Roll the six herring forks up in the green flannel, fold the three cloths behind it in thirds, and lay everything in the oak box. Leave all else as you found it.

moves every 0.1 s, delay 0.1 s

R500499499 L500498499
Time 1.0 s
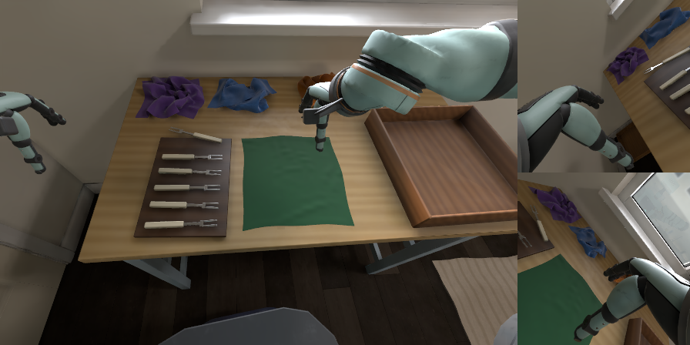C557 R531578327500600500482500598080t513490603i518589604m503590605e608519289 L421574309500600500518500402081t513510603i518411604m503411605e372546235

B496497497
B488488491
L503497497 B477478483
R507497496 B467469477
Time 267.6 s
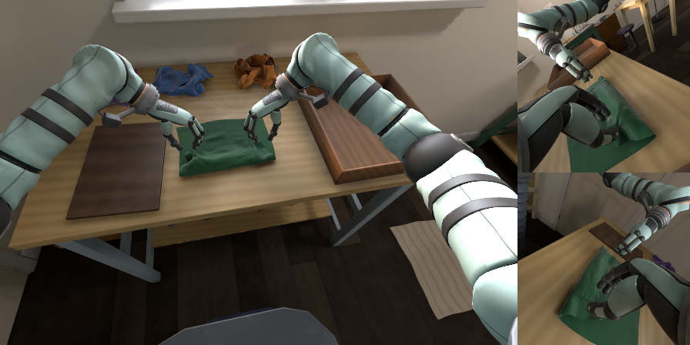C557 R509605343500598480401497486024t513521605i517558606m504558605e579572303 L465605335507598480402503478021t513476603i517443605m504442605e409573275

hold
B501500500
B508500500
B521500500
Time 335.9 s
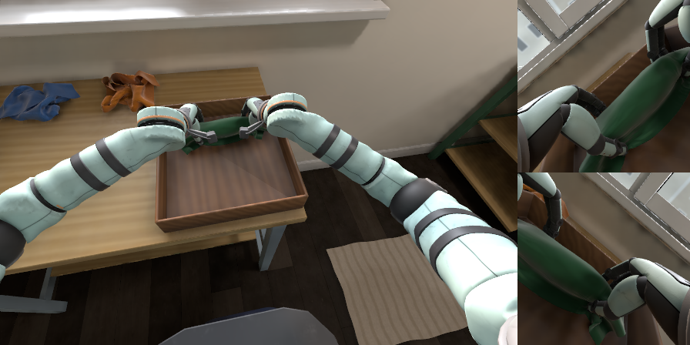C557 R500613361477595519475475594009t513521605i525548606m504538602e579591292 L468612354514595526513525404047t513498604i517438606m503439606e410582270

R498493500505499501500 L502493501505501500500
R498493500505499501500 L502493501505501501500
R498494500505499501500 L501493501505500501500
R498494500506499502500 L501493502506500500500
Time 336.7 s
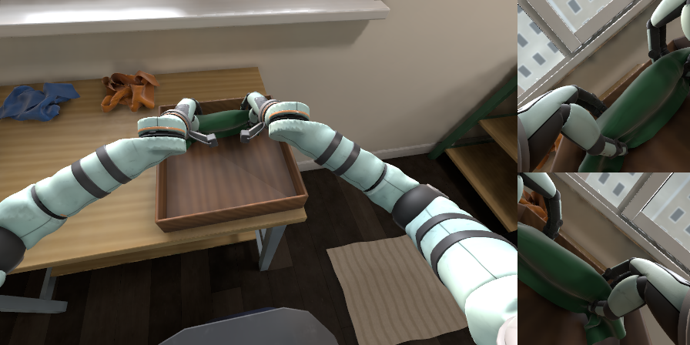C557 R500608364473590534476460588009t513521605i525548606m504538602e580593290 L468608357511590542512540409047t512498604i517438606m503439606e409584268

R497495501507499502500 L501494502507500500500
R498495501507499502500 L501494502508500501500
R498496501508499502500 L501494502508501501500
R498496501508499502500 L501494503508501501500
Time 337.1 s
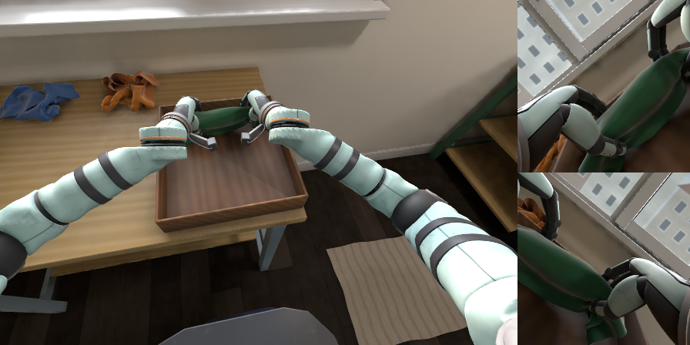C557 R499606365470585543478450584008t513522605i525548606m504538602e580594289 L468607358510585551511550414047t513498604i517438606m503439606e409586267

R498496501508499502500 L501494503509500501500
R498497501508499502500 L501495503509500501500e502502500
R498497500507499501500 L501495502507501501500
R498498499505499501500 L501495502505501500500
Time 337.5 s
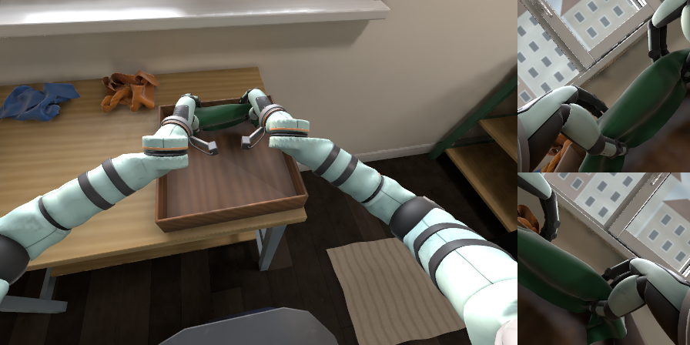C557 R499605367468579552480440577008t512522605i525548606m504538602e580597286 L467605360509579561510560421047t513498604i517438606m503439606e410588265

hold
R498499498 L502496500501500500500
hold
hold
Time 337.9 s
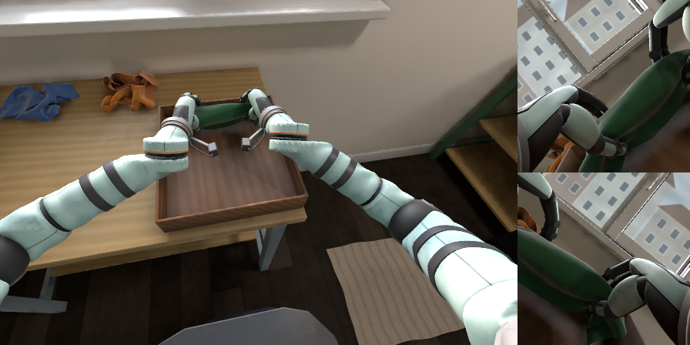C557 R499605368467577555480438576008t512522605i525548606m504538602e580598285 L467605361509577563510563423047t513498604i517438606m503439606e410588265

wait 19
R498500498 L502498500
R498502499 L501501500
R498504499 L501502501
R498504499 L501502501
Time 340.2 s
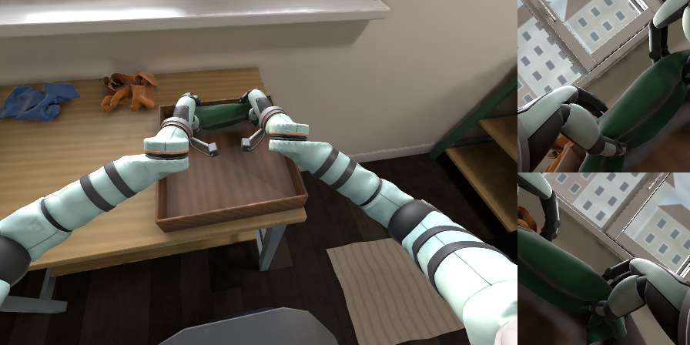C557 R499605368467577555480438576008t512522605i525548606m504538602e579598285 L467606361509577563510563423047t513498604i517438606m503439606e410588265

R498504498 L502502499
R499503496 L503501497
R499502495 L503500496
R499502494 L503500495499501500500
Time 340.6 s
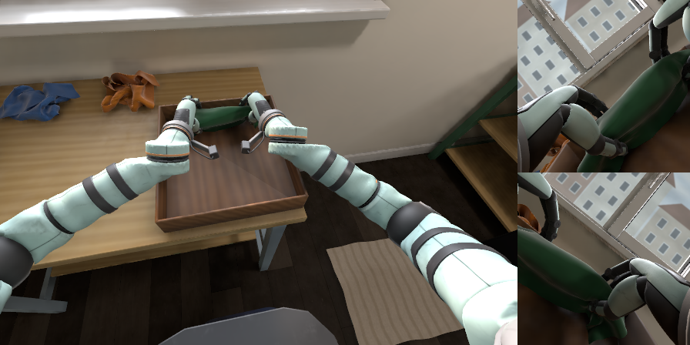C557 R499608368467577555480438576008t512522605i525548606m504538602e579599284 L467608361509577563510563423047t512498604i517438606m503439606e410589264

R499502493499499499500e502498501 L503500495
R499502493 L503500495499500499500
R500502493499499499500 L503500495499500499500
R499503493498499499500 L503500495499501500500m501511496
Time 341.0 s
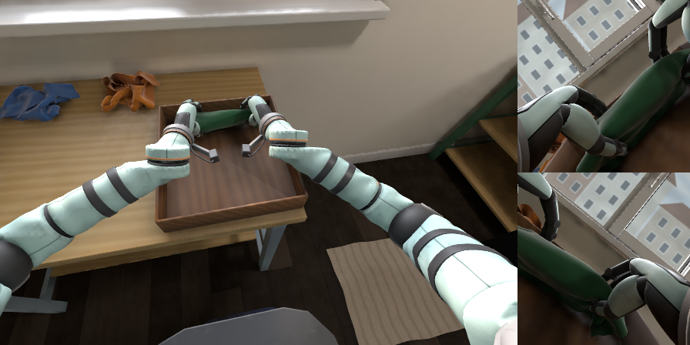C557 R499609366467577554480438576008t512522605i525548606m504538602e580600284 L468609359509578562511562422047t513498604i517438606m503439606e410590264

R499502493498499499500 L502499495498501500500
R499502493498499499500 L502499495497500499500
R499502494498499499500 L503499495497500499500
R499502494497499498500 L503499495497500500500
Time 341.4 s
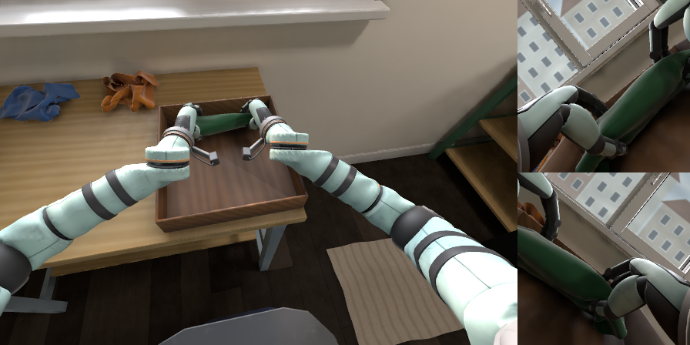C557 R499610364468579552480441578008t512522605i525548606m504538602e581600283 L468610357509580560511559420047t513498604i517438606m503439606e410591263

R499502494497499498500 L502499495497500500500
R499501494496499498500 L502499496496501499500
R499501494495499498500 L502499496495501499500
R499501494494499498500 L502500496494500499500
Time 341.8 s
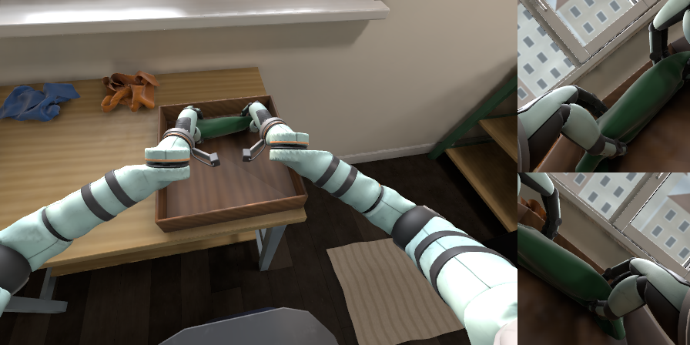C557 R500612362469582548479445581008t513522605i525548606m504538602e581600283 L468611355510582556511555417047t513498604i517438606m503439606e409591263

R499501495494499498500 L502500496493500499500
R499501495493499498500 L502500497493501499500e500492506
R499501495493498497500 L502500497493501499500
R498501496494498497500 L502501497494500499500
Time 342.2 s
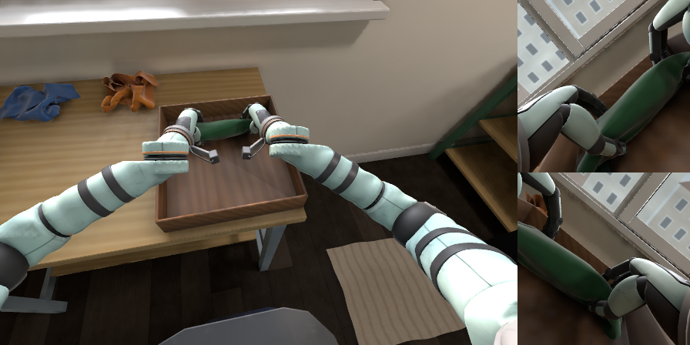C557 R500613361471587540478454586008t513522605i525548606m504538602e581598285 L469612354511587548511546412047t513498604i517438606m503439606e409589264

R498501497494499498500 L502501498494500499500
R499501497495499499500 L502502499494500499500
R499502498496499498500 L502502499495500499500
R500498499500500500500 L500498499500500500500
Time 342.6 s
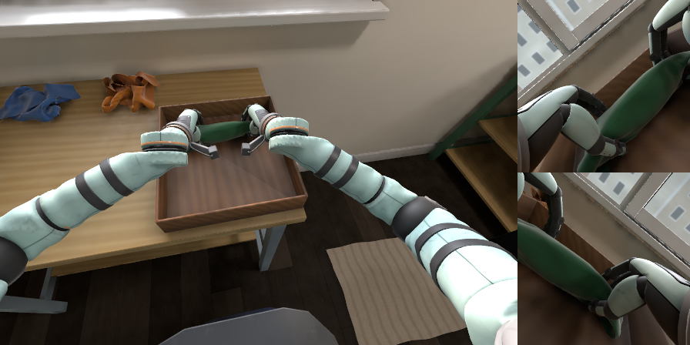C557 R500614360473591532477462589008t513522605i525548606m504538602e581597287 L469613353512591539512538408046t512497604i518438606m503439606e409587266

R499498499 L501498500503500500500
L501498500
hold
hold
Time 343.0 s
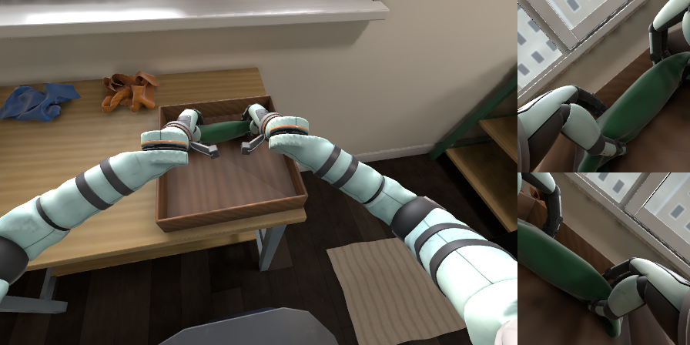C557 R500614360473591532477462590008t513522605i525548606m504538602e580597287 L469613353512591540512538408047t513497604i518438606m503439606e409588266

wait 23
R499498498501498499500t502526491i491482493
R498498498t502523493i491484494m499501501 L502499500501501500500t501472497i500514497m500508498
Rt501514497i492493497m499507503 Lt501481499i500505499m500501499
Rt500506499i494499498m499512503 Lt500489500i500497499m500495499
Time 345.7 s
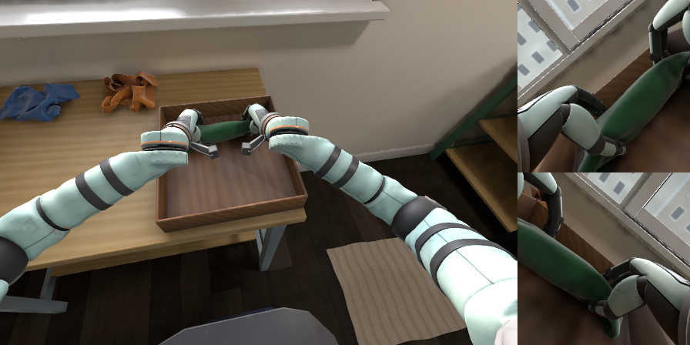C557 R500614360473591532476461589008t513523605i524549607m504538602e581597287 L469613353512591540512539409047t513497604i518438606m503439606e409588266

Rt501504500i498500498m500512502 Lt500491500i500495499m500494499
Rt501505500i498498498m500511502 Lt500492500m501496499
Ri498497498m500509502 Li500498500m501497499
Rt501504499i499499498m500508501 Lt501493500i500499500
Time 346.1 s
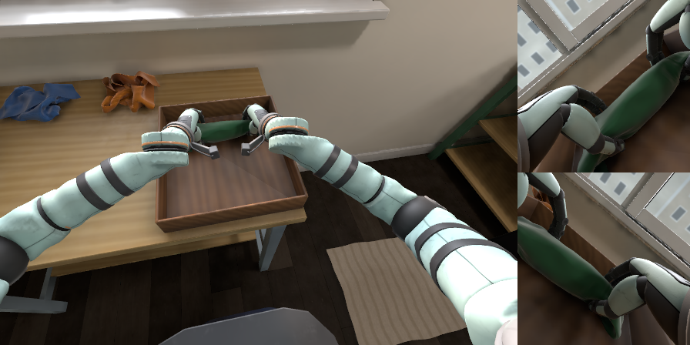C557 R500614360473591532476461589016t512523605i518554606m503551605e581597287 L469613353512591540512539409048t512493604i518432605m503432605e409588265

Rt502504499i499498498m500502500
Rm500499499 Li500502500
Rm500497500 Lt501492499i500506500m500503500
Rt502504499m500498500 Lt501487499i499510500m500505500
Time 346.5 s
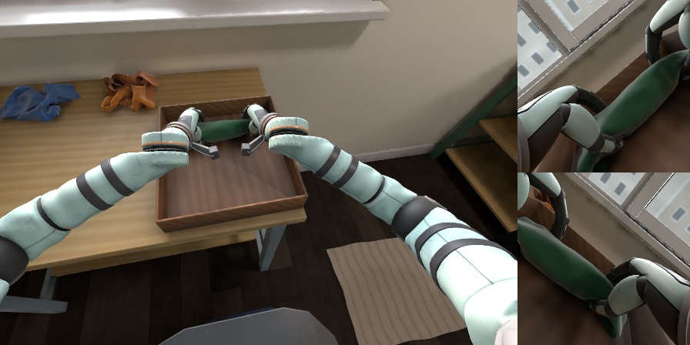C557 R500614360473591532476461589018t512524605i517555605m503556605e581597287 L469613353512591540512539409048t512490605i518429605m504429605e409588265

Rt502501498i500498499m500501500 Lt501486498i499510499m500506499
Ri501498499 Lt501489499i499508500m500504500
R500497499t502503498m500502499 Lt501497500i500503500m500501500
Rt501502499i501499500m500503500 Lt501504500i500498500m500497500
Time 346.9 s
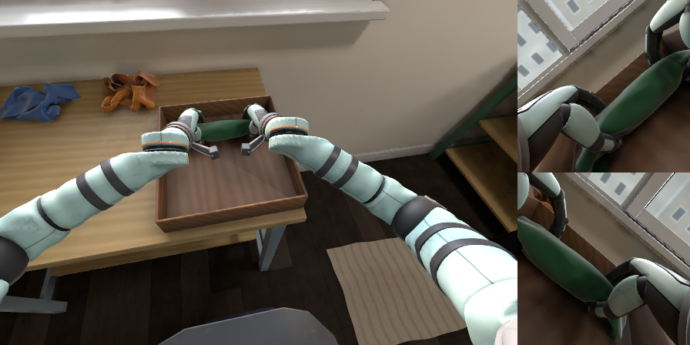C557 R500614360473591532476461589024t513520605i517558605m503556605e581597287 L469613353512591540512539409041t512487604i517433605m504433605e409588265

Rm500503500 Lt501505500i500497500m500496500
Ri500499500 Lt501505500i500497500
Rm500501500
R500498499t500499500i500501500m500499500 L500498499t500501500
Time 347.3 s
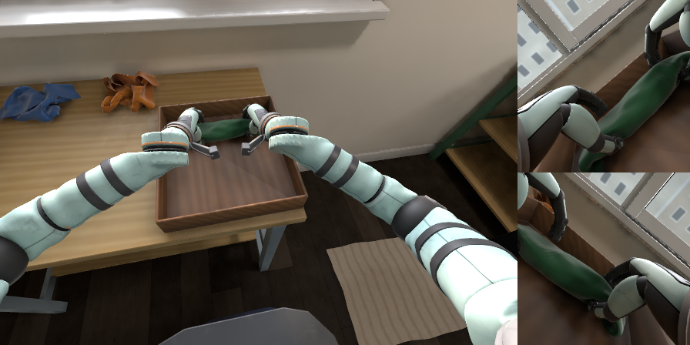C557 R500614360473591532476461589024t513521604i518557605m503559605e581597287 L469613353512591540512539409049t513491604i518430605m504430605e409588265

Rt499496501i500504501m500502500 Lt500501500i500499500m500499500
Li500499500
R500498499i500503500 Lt500501500i500498500m500499500
R500497499t500496500i500504500m500503500 Lt500502500i500498500m500498500
